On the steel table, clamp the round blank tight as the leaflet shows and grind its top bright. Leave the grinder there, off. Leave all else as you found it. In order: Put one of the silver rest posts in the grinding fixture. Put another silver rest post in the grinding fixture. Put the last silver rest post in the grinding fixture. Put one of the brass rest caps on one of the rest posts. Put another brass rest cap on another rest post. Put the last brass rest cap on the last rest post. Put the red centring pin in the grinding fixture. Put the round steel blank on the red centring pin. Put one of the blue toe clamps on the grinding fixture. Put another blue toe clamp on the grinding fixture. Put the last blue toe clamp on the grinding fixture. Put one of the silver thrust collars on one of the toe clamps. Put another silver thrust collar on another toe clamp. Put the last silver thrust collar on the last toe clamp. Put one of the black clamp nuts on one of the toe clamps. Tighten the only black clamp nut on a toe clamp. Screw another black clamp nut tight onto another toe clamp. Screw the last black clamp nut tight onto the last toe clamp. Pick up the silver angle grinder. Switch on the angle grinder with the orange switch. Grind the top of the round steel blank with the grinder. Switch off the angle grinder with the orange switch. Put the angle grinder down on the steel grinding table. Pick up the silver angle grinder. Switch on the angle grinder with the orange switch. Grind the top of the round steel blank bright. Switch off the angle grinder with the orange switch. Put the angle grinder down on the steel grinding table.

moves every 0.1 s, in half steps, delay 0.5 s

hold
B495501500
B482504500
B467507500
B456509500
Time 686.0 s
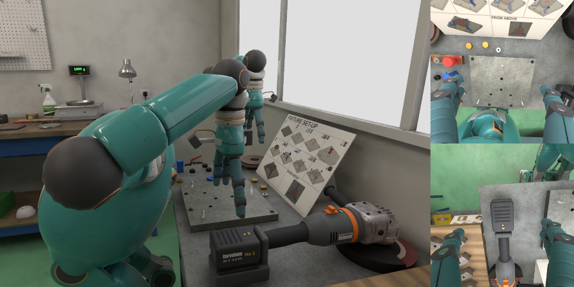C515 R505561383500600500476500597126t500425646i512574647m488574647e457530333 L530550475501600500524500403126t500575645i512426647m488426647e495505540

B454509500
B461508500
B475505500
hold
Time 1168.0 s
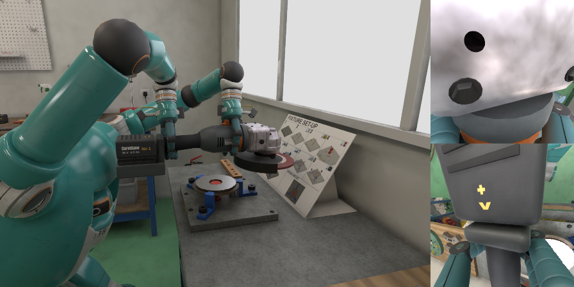C515 R466555430508594466474535590000t500492641i512499642m488500643e458489376 L510555443499594465527467410039t500530644i512474644m488474645e473523524

B518479493
B523474492
B526470491
B528467490
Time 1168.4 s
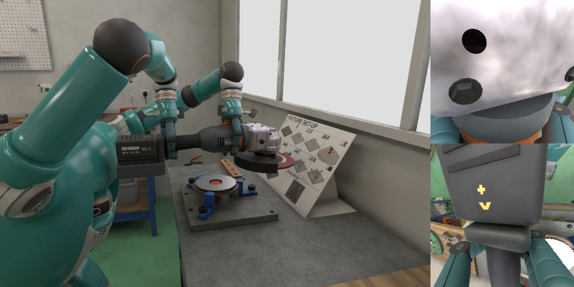C515 R466555429508594466474535590000t500492641i512499642m488500643e458489375 L510555442499594465527466410039t500530644i512474644m488474645e474523523

B529466489
B530466488
B529466489
B528468490
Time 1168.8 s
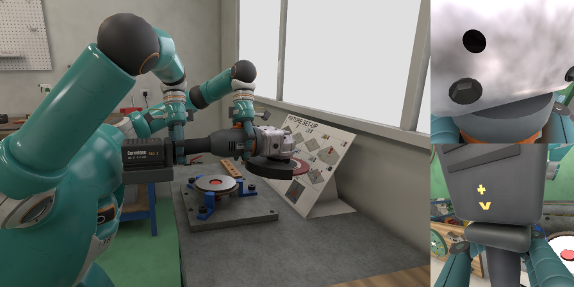C515 R476555415507594466476535591000t500492641i512499642m488500643e467488361 L520555427498594465525466409039t500530644i512474644m488474645e486523509

B525471491
R494490503501500499500 B521475492
B517480493
B512486495
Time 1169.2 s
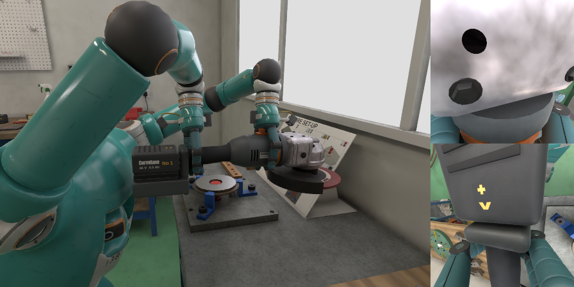C515 R487555398506594466479535591000t500492641i512499642m488500643e475489347 L531555409497594465522467408039t500530644i512474644m488474645e498523494

B507493498
L494484506
hold
hold
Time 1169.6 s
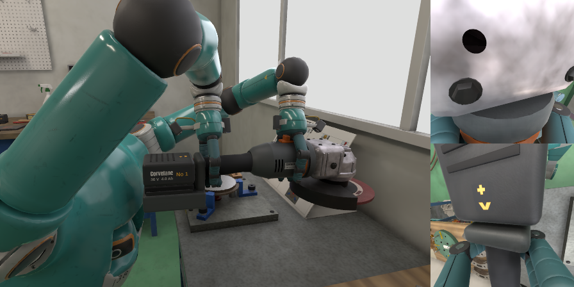C515 R497555381505594466482535592000t500492641i512499642m488500643e484488329 L542556390495594465519467408039t500530644i512474644m488474645e512523475

hold
R497492500
hold
hold
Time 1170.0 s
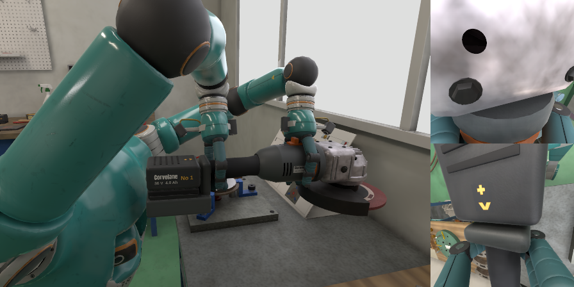C515 R499555379505594466482535592000t500492641i512499642m488500643e486488326 L543555388495594465519467408039t500530644i512474644m488474645e514523472

hold
hold
R496490501500500500500 L497486503500500500500
hold
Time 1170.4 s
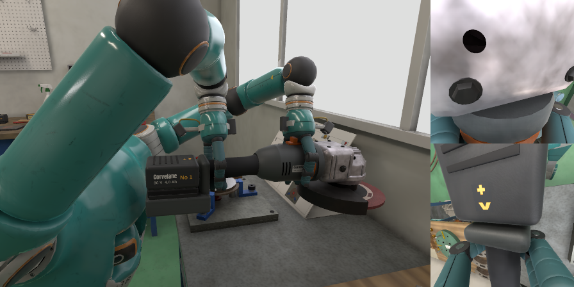C515 R498555380505594466482535592000t500492641i512499642m488500643e485488327 L543555388495594465519467408039t500530644i512474644m488474645e514523473

L497486503
hold
hold
hold
